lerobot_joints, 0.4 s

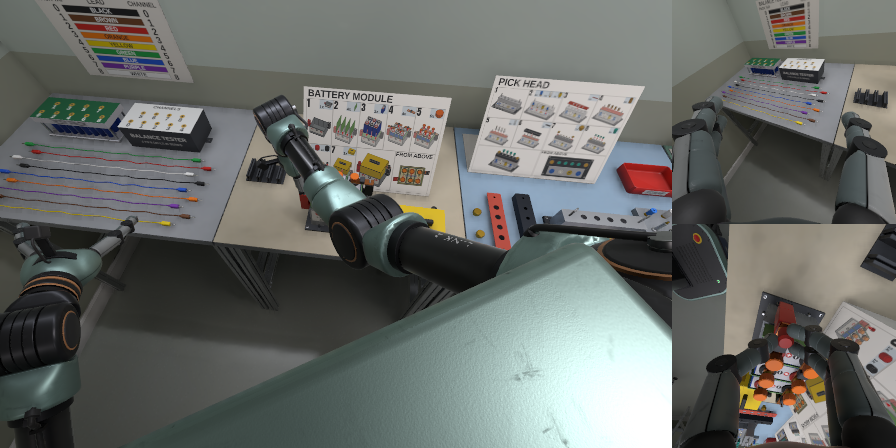R joints 43 -14 50 -18 -97 16, 616 -139 159, -2 -14 -99, 99 -14 0, 9, tips 0 -14 145, 12 11 146, -12 12 147. L joints -13 17 136 0 -55 92, 530 283 348, 93 4 -37, -5 -97 -25, 126, tips 0 75 145, 12 -74 147, -12 -74 147. Torso joints 935. Base. Camera 117 -25 800, 47 -20 -86, -39 -92 0
{"right_j1.pos": 43.4, "right_j2.pos": -13.9, "right_j3.pos": 50.1, "right_j4.pos": -18.0, "right_j5.pos": -96.6, "right_j6.pos": 16.2, "right_grip.pos": 7, "right_thumb_x.pos": 0.0, "right_thumb_y.pos": -14.1, "right_thumb_z.pos": 145.3, "right_index_x.pos": 11.5, "right_index_y.pos": 11.3, "right_index_z.pos": 145.9, "right_middle_x.pos": -11.5, "right_middle_y.pos": 12.0, "right_middle_z.pos": 146.6, "left_j1.pos": -13.0, "left_j2.pos": 17.2, "left_j3.pos": 135.8, "left_j4.pos": 0.1, "left_j5.pos": -54.6, "left_j6.pos": 92.2, "left_grip.pos": 100, "left_thumb_x.pos": 0.0, "left_thumb_y.pos": 75.1, "left_thumb_z.pos": 145.4, "left_index_x.pos": 11.5, "left_index_y.pos": -74.1, "left_index_z.pos": 146.5, "left_middle_x.pos": -11.5, "left_middle_y.pos": -74.1, "left_middle_z.pos": 146.5, "t1.pos": 934.6, "forward.pos": 0.0, "left.pos": 0.0, "turn_left.pos": 0.0}

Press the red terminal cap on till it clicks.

{"right_j1.pos": 43.6, "right_j2.pos": -13.7, "right_j3.pos": 48.2, "right_j4.pos": -17.8, "right_j5.pos": -95.0, "right_j6.pos": 16.6, "right_grip.pos": 0, "right_thumb_x.pos": 0.0, "right_thumb_y.pos": -4.7, "right_thumb_z.pos": 141.8, "right_index_x.pos": 11.5, "right_index_y.pos": 5.0, "right_index_z.pos": 143.7, "right_middle_x.pos": -11.5, "right_middle_y.pos": 3.9, "right_middle_z.pos": 143.6, "left_j1.pos": -12.9, "left_j2.pos": 17.1, "left_j3.pos": 135.7, "left_j4.pos": 0.1, "left_j5.pos": -54.7, "left_j6.pos": 92.0, "left_grip.pos": 100, "left_thumb_x.pos": 0.0, "left_thumb_y.pos": 75.2, "left_thumb_z.pos": 145.4, "left_index_x.pos": 11.5, "left_index_y.pos": -74.1, "left_index_z.pos": 146.5, "left_middle_x.pos": -11.5, "left_middle_y.pos": -74.1, "left_middle_z.pos": 146.5, "t1.pos": 934.6, "forward.pos": 0.0, "left.pos": 0.0, "turn_left.pos": 0.0}
